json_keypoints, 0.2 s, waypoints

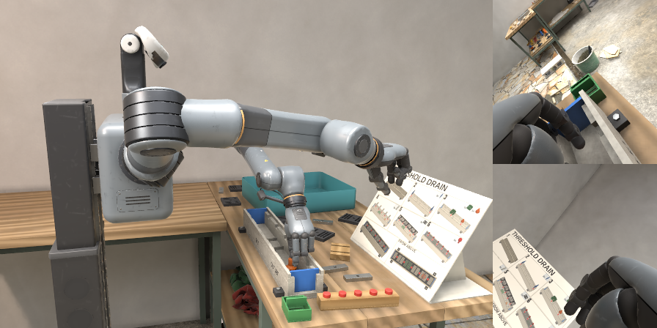R 589 -343 328, 45 21 -87, 79 36 50, 19, tips 17 29 124, 25 65 125, 6 64 124, -13 40 67. L 452 -140 76, 2 2 -100, 4 100 2, 14, tips 17 -25 124, 25 -68 125, 6 -44 75, -13 -40 67. Base. Camera 56 -1111 565, 25 94 -21, 97 -25 0
{"right": {"points": [534.6, -368.1, 432.4, 573.8, -349.7, 318.8, 604.1, -335.8, 338.1], "thumb": [16.7, 29.1, 123.8], "index": [25.1, 64.5, 124.5], "middle": [5.6, 63.8, 124.4], "ring": [-13.1, 40.4, 66.5]}, "left": {"points": [449.9, -142.5, 196.1, 452.7, -123.2, 76.5, 451.4, -157.1, 75.8], "thumb": [16.9, -25.3, 123.8], "index": [25.4, -67.6, 125.0], "middle": [5.6, -43.9, 74.8], "ring": [-13.1, -40.3, 66.7]}, "base": [0.0, 0.0, 0.000]}

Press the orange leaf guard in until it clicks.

{"right": {"points": [535.4, -368.5, 432.3, 574.1, -350.4, 318.4, 605.3, -336.0, 338.2], "thumb": [16.7, 28.7, 123.8], "index": [25.3, 63.9, 124.9], "middle": [5.6, 63.0, 124.3], "ring": [-13.3, 40.3, 66.2]}, "left": {"points": [450.7, -140.3, 197.1, 452.5, -123.2, 77.1, 451.1, -156.8, 77.0], "thumb": [16.9, -25.9, 124.2], "index": [25.5, -67.6, 125.0], "middle": [5.6, -44.0, 74.7], "ring": [-13.2, -40.4, 66.4]}, "base": [-0.1, 0.0, 0.000]}
